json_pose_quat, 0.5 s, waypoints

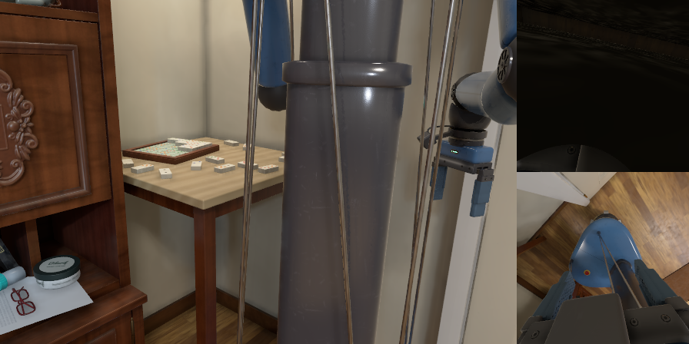R 154 -210 813, 0 0 -100, -76 -65 0, 94. L 533 169 818, 0 1 -100, -33 -95 -1, 41. Base. Camera -712 -74 1078, 91 31 -26, 33 -94 2
{"right": {"position": [0.154, -0.210, 0.813], "rotation": [0.000, -0.908, 0.420, 0.001], "gripper": 0.094}, "left": {"position": [0.533, 0.169, 0.818], "rotation": [0.003, -0.986, 0.166, 0.000], "gripper": 0.041}, "base": [0.000, 0.000, 0.000]}

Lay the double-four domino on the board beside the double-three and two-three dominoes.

{"left": {"position": [0.534, 0.169, 0.809], "rotation": [0.002, -0.986, 0.166, -0.001]}}
